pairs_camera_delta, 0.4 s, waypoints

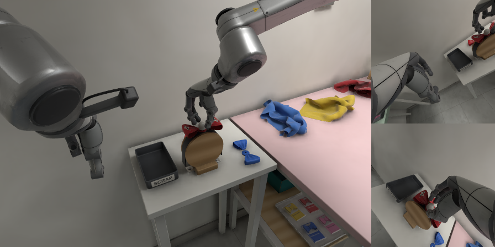R 44 -5 630, 7 82 56, -69 -37 63, 25, tips 15 29 134, 26 70 135, 7 72 135, -11 46 66. L -161 72 420, 8 83 56, 41 48 -77, 19, tips 16 -26 123, 17 -76 123, 7 -47 80, -11 -43 72. Base. Camera 520, -7 -83 -56

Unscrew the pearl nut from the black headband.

R: position x=-1 y=-7 z=-4 rotation rx=+1.3 ry=+16.1 rz=+11.0 grip=-1 thumb thumb_x=+0 thumb_y=+1 thumb_z=+0 index index_x=+0 index_y=+0 index_z=+1 middle middle_x=+0 middle_y=+0 middle_z=+0 ring ring_x=+0 ring_y=-2 ring_z=+5 | L: position x=+0 y=+0 z=+0 thumb thumb_x=+0 thumb_y=+0 thumb_z=+0 index index_x=+0 index_y=+0 index_z=+0 middle middle_x=+0 middle_y=+0 middle_z=+0 ring ring_x=+0 ring_y=+0 ring_z=+0 | base forward=+0 left=+0 turn_left=+0.0
